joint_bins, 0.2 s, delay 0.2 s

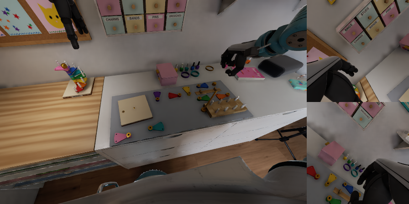R joints 43 84 -16 131 68 -83 50, 425 -377 281, 7 -1 -100, 99 -14 7, 9, tips 18 30 107, 18 64 108, 6 44 75. L joints 100 25 -52 93 59 -111 53, 534 135 408, 0 0 -100, -100 0 0, 96, tips 15 12 123, 21 -106 124, 4 -106 125. Torso joints 339. Base. Head -12 52. Camera 131 -16 537, 60 -13 -79, -21 -98 0

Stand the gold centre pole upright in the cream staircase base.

148 101 118 111 134 116 92 24 128 128 128 128 128 128 128 128 128 128 128 128 128 128 128 128 255 128 128 128 128 128 128 128 128 128 128 128 128 128 128 128
